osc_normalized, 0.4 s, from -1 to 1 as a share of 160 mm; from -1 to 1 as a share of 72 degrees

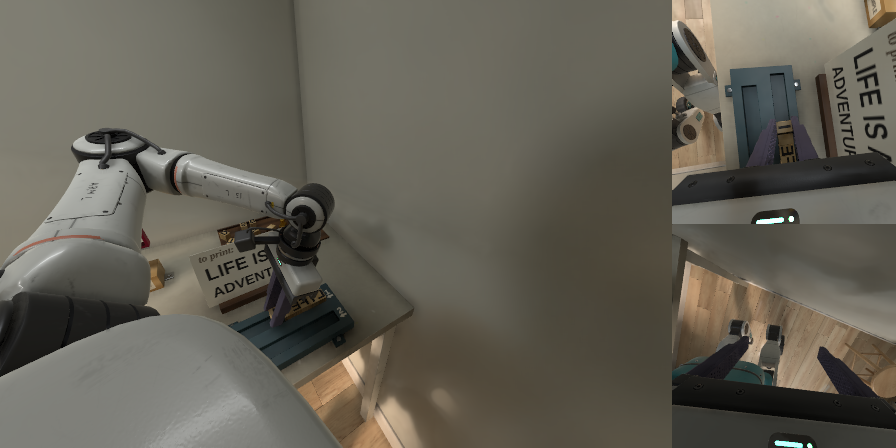R 273 -182 226, 0 0 -100, 0 -100 0, 128. L 240 353 49, -27 22 -94, 22 96 17, 27. Base. Head 45 34. Camera 132 63 456, 58 59 -56, 71 -70 0

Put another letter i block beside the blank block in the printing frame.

[0.000, 0.000, 0.000, 0.000, 0.000, 0.000, -1.00, 0.011, 0.006, -0.053, -0.088, 0.019, -0.001, 1.00, 0.000, 0.000, 0.000, 0.000, 0.000]
